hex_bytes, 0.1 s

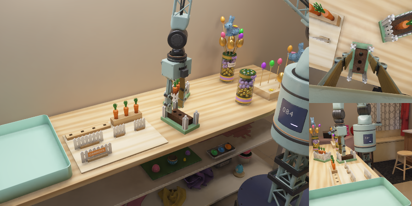R 98 694 1244, -1 100 0, 76 0 65, 69. Base. Camera 1543, 0 48 88, 100 0 0

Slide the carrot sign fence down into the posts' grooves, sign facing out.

80973D75180380374FD64800800800
